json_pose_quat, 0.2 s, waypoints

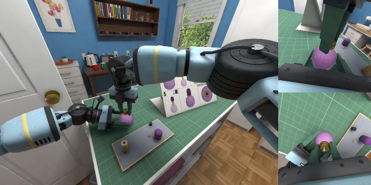R 581 -15 80, -1 0 -100, -46 -89 1, 32. L 582 -16 33, 0 -95 -30, -100 -1 1, 70. Base. Camera 244 -17 372, 85 -16 -50, -18 -98 0
{"right": {"position": [0.581, -0.015, 0.080], "rotation": [0.002, 0.971, -0.237, -0.003], "gripper": 0.032}, "left": {"position": [0.582, -0.016, 0.033], "rotation": [0.419, 0.575, -0.566, 0.416], "gripper": 0.070}, "base": [0.000, 0.000, 0.000]}

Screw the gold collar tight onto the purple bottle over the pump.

{"right": {"position": [0.583, -0.015, 0.080], "rotation": [0.002, 0.890, -0.456, 0.001], "gripper": 0.000}, "left": {"position": [0.581, -0.017, 0.031], "rotation": [0.419, 0.574, -0.568, 0.414], "gripper": 0.061}}
